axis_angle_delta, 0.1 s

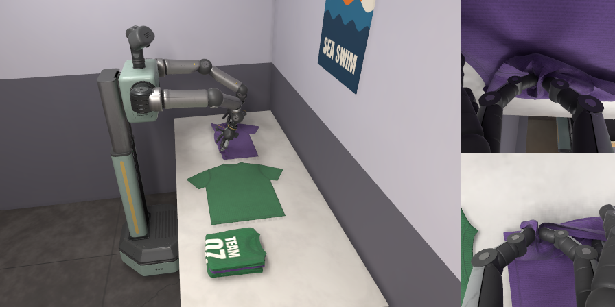R 476 -15 849, -42 0 -91, 1 100 0, 2, tips 0 -12 143, 23 78 145, 0 8 144, -23 78 145. L 556 292 848, -42 0 -91, 0 -100 1, 3, tips 0 12 144, 23 -88 140, 0 -8 145, -23 -91 139. Base. Camera 278 -1762 1939, 12 83 -54, 99 -15 -1

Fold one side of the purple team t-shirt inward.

right position: -0.1 0.1 0.2; gripper: 0.1; thumb: 0.0 0.4 -0.1; index: 0.0 0.0 0.0; middle: 0.0 -0.8 -0.3; ring: 0.0 0.0 0.0
left position: -0.1 0.0 0.4; rotation: 0.49 -0.87 0.06 0.3; gripper: 0.0; thumb: 0.0 -0.2 -0.1; index: 0.0 0.1 0.0; middle: 0.0 0.2 -0.1; ring: 0.0 -0.3 -0.2
